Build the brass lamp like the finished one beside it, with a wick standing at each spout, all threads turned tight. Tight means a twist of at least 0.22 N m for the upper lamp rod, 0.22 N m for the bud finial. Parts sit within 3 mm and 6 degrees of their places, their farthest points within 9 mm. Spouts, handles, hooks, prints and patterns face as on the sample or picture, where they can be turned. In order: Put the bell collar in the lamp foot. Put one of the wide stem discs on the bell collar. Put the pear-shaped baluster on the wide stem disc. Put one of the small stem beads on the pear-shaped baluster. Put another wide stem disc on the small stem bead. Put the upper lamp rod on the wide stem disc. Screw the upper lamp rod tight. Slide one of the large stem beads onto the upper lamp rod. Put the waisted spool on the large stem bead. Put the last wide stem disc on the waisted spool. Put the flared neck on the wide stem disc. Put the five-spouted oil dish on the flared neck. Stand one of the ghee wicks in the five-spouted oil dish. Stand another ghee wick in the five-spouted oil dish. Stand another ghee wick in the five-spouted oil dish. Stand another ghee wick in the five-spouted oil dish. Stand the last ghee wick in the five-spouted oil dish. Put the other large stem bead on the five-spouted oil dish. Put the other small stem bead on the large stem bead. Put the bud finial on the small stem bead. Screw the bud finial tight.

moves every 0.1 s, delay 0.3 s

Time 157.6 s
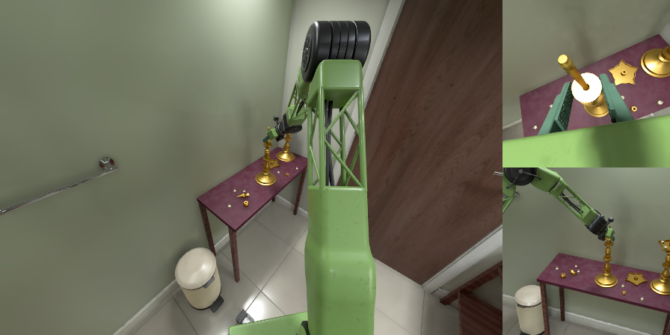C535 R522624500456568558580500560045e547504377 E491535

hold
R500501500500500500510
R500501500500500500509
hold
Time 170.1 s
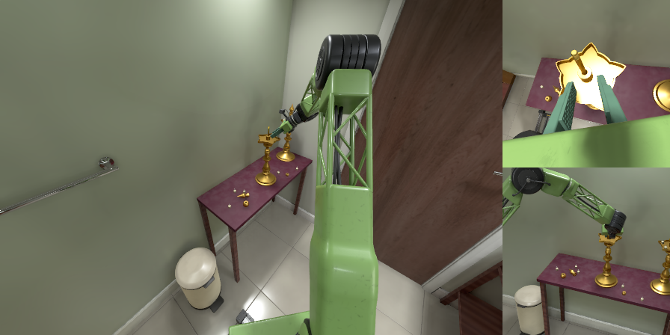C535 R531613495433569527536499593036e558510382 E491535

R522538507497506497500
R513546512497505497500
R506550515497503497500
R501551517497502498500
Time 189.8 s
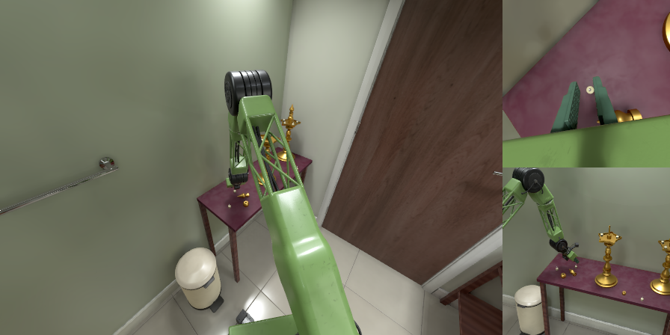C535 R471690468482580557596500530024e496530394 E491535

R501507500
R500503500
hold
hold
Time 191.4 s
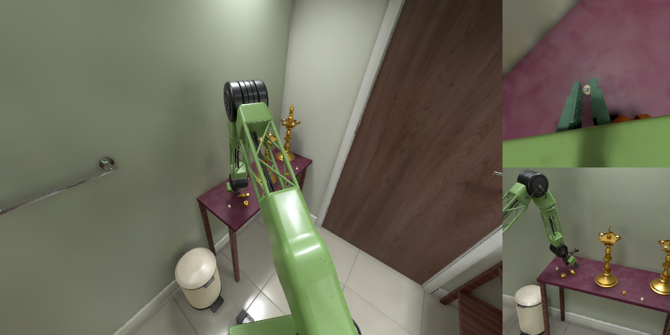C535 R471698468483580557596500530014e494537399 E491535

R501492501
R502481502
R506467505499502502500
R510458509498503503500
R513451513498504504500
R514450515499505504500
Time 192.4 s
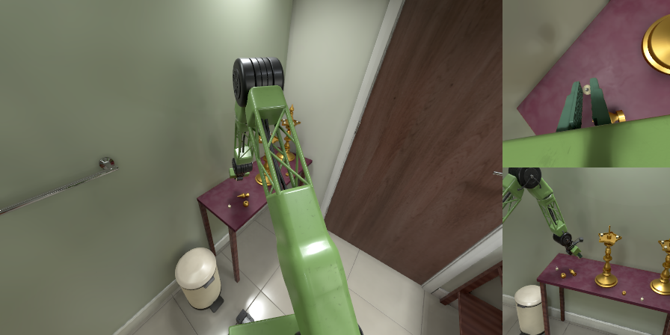C535 R477674473482581556597506524015e504520388 E491535

R516449517500506501500
R517451516500506501500
R516459514501505500500
R514467513501504500500
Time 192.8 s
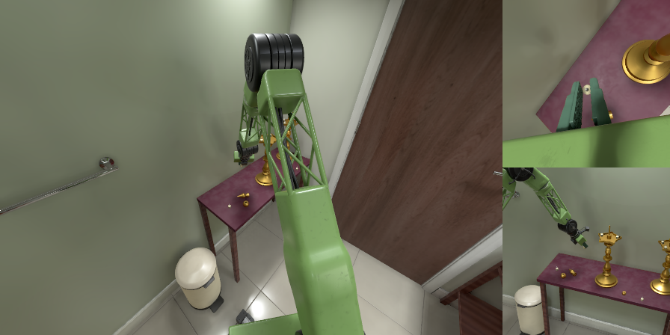C535 R484652481483580557598509516015e513508378 E491535

R513470513501505499500
R517465515501507498500
R522463520501508498500
R526466524501509497500
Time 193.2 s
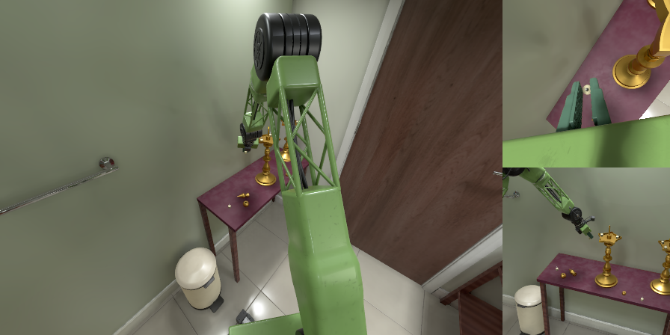C535 R491633487487580558599510509015e518501370 E491535

R529472526501510497500
R532482528500511496500
R533493529499512496500
R528505525499510496500
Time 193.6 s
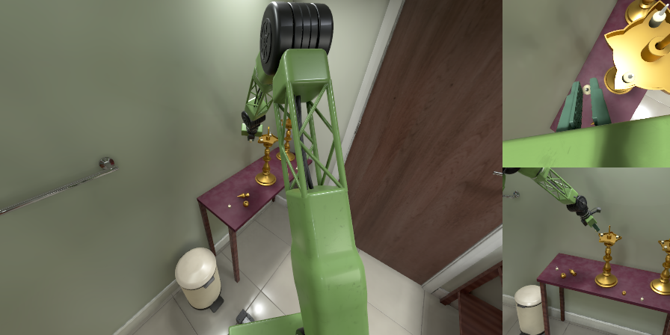C535 R500618495496580560600507497015e521498367 E491535

R520511518500507497500
R511513510
R504512503500501499500
R501506500
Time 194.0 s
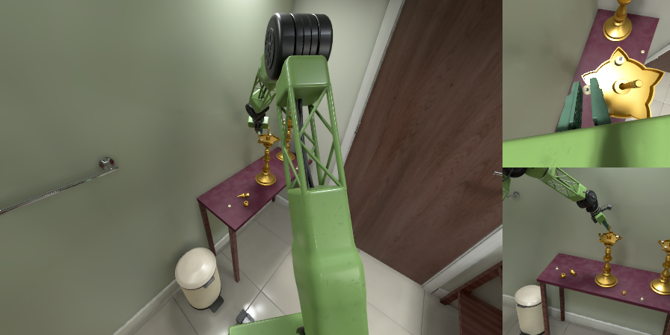C535 R513614506510580558598501481015e524502373 E491535

hold
hold
R500500500500500500510
R500500500500500500505
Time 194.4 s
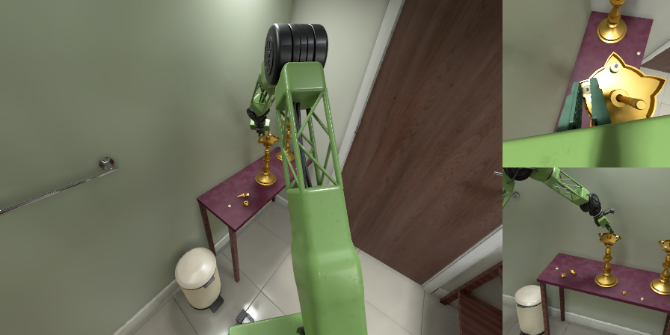C535 R516619509514580558598500478015e524505376 E491535

hold
hold
R500498500
R500491500
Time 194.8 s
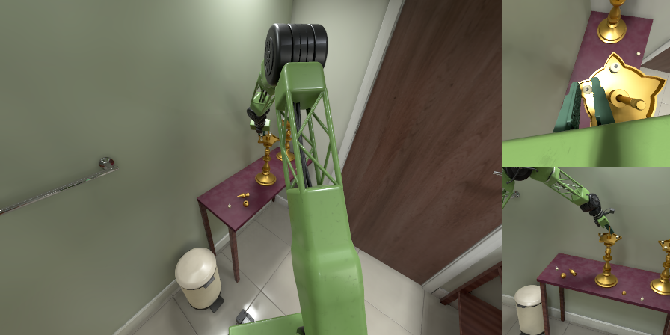C535 R516619509514580558598500478020e524505377 E491535

R499481500
R495467499501499501500
R493459499503499501500
R500460500503500501500
R512467502502501501500
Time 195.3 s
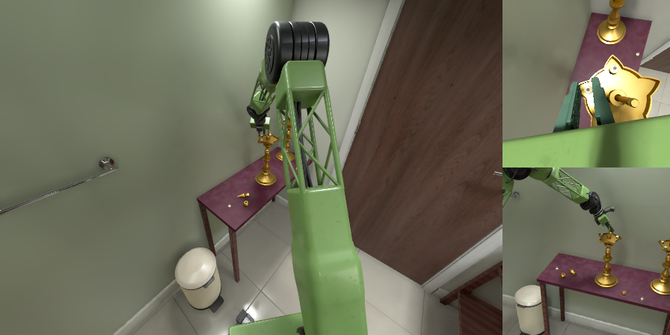C535 R516615509514580558598500478020e524504375 E491535

R531477506501502501500
R545486508501504500500
R552497509500505500500
R553502509499505501500
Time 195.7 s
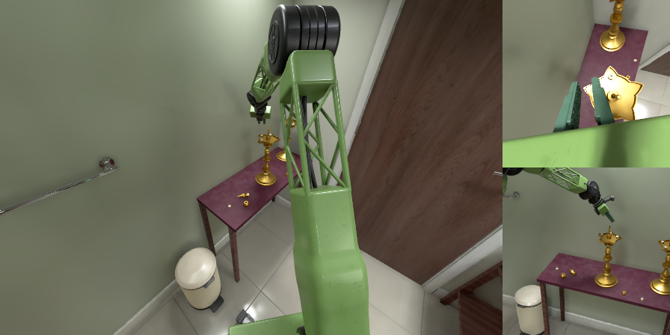C535 R517598509512578561598502478020e526498368 E491535

R555506510499506501500
R554509509499506500500
R552512509498505500500
R552515510498505500500
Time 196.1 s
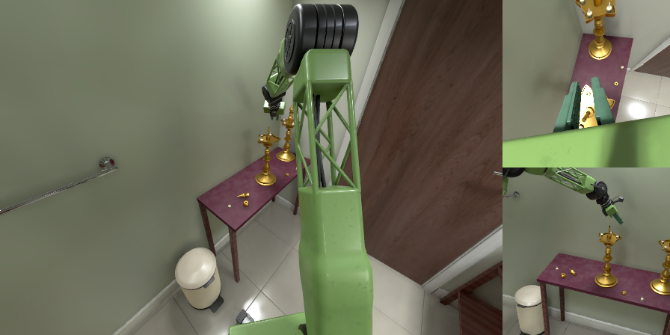C535 R538595513515578560596503472020e536498369 E491535

R550522510497505500500
R545528509496504501500
R539536510496503501500
R534541508496502501500
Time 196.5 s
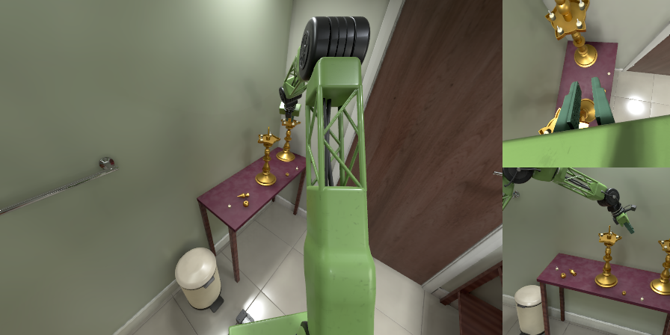C535 R562600517520580556593503464020e546503375 E491535

R526547508495502502500
R519550507494501502500
R511553507494500501500
R507554506494500501500
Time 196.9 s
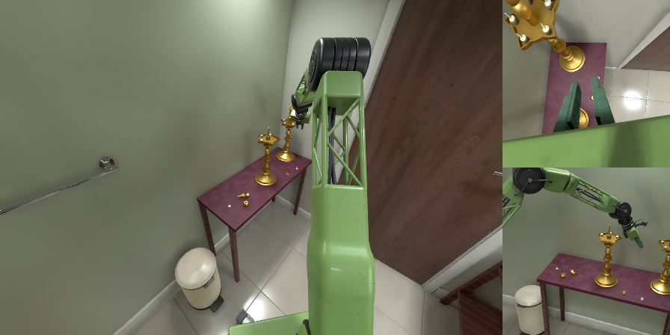C535 R580615521521584550591502459020e555512385 E491535

R504555505494499502500
R503555505494499502500
R502554505494499502500
R502554505495499502500
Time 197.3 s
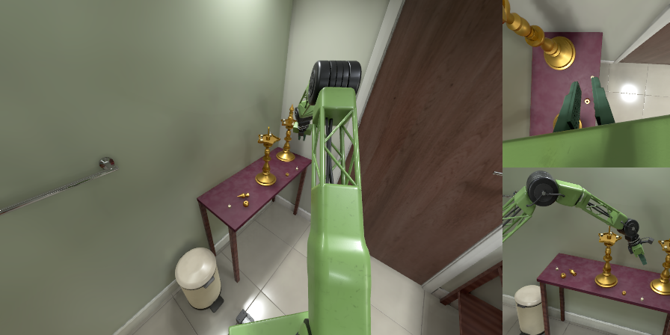C535 R586638524519589542591500458020e560526397 E491535

R503554505495499502500
R502553505495499502500
R502549505496499502500
R502541504497499502500
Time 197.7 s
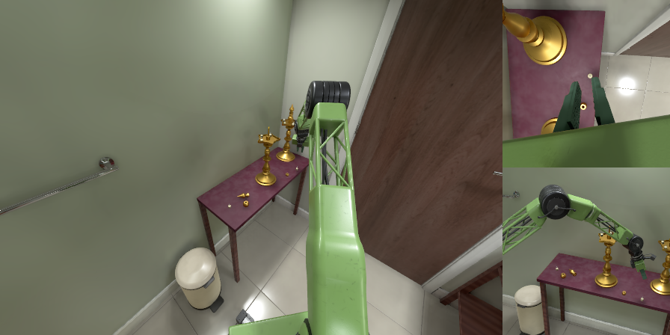C535 R587663526516593534592499460020e563541409 E491535

R502530502
R501519502499500501500
R500508501
hold
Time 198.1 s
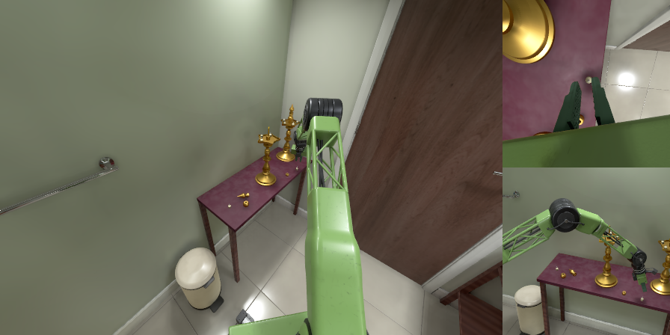C535 R588684528512595528592500461020e566556418 E491535

hold
R500499500500500500504
hold
hold
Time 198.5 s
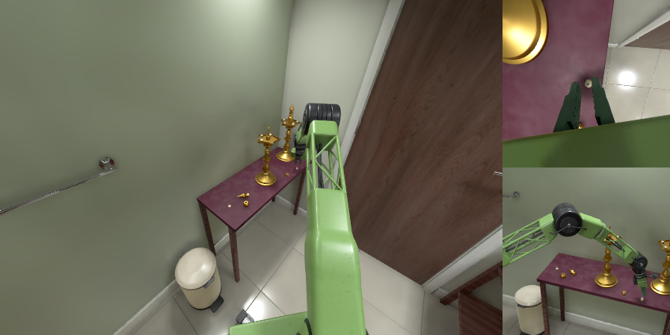C535 R588689529511596527592500461020e566560420 E491535

hold
R500502500
R500507500
R500512500
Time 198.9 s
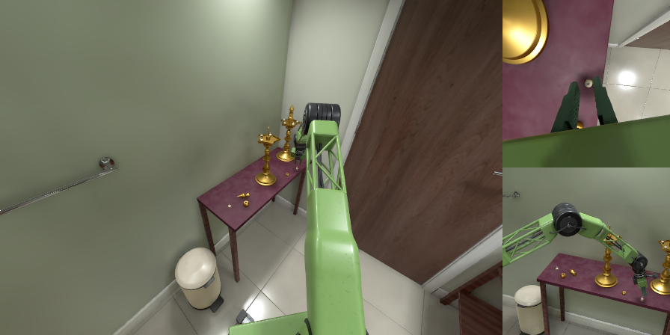C535 R588689529511596527592500461024e566560419 E491535

R500518500
R500521500
R500518500
R500511500
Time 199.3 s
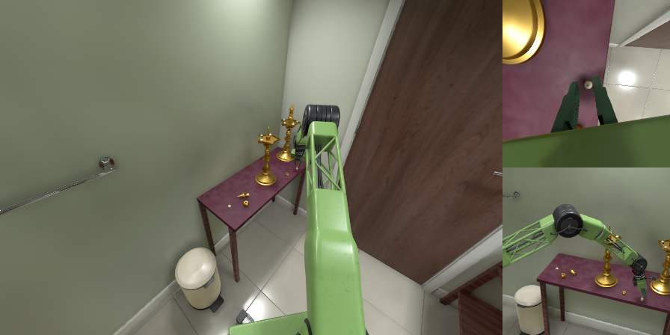C535 R588693529511596527592500461024e566562420 E491535

hold
R500502500
hold
hold
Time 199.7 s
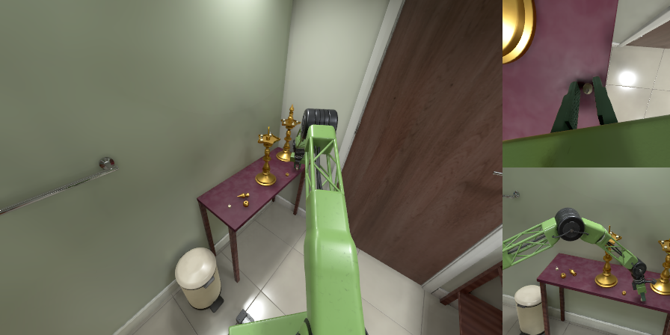C535 R588699529511596527592500461024e567566422 E491535

hold
R500500500500500500490
hold
hold
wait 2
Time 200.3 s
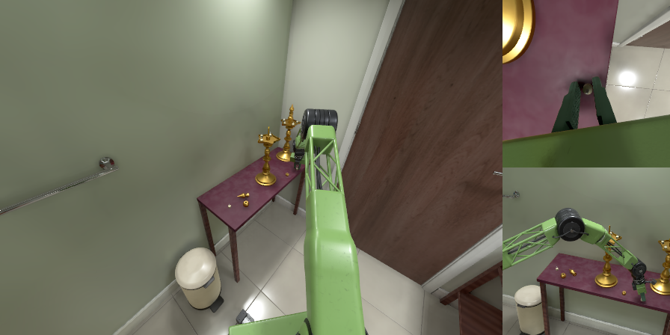C535 R588699529511596527592500461018e567567422 E491535

hold
R500493499
R499483499
R495470497500499500500
R490461495500498500500
R485455492500497500500
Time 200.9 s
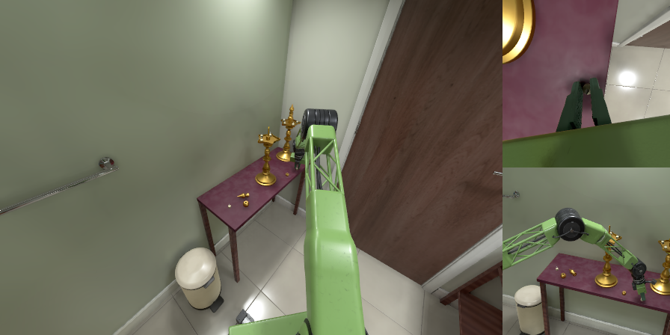C535 R588699529511596527592500461015e567566422 E491535

R483454490500496500500
R482453489500496500500
R482452490500497500500
R481454490501497499500
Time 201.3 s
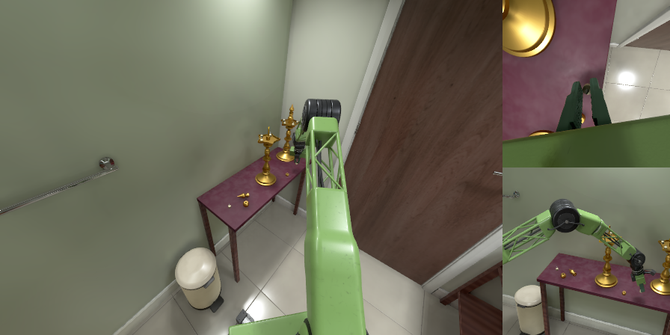C535 R584683527511595528593500464015e564554417 E491535

R482454490501496499500
R482453490501496500500
R482453491501496500500
R481453490502496500500
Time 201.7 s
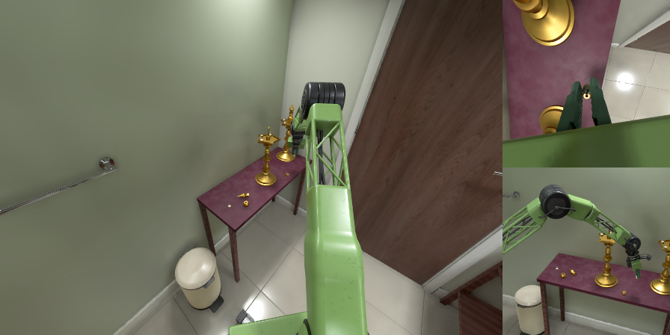C535 R576662522510595530595500469015e558538407 E491535

R481453489502496500500
R480455488501496500500
R477457488501495500500
R473460486501494500500
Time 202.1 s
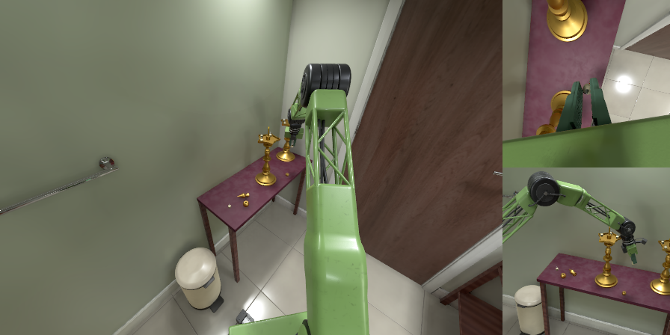C535 R568641518508594532597500475015e554524397 E491535

R470464482500494500500
R465475479498493500500
R461486477497493500500
R465500479496494500500
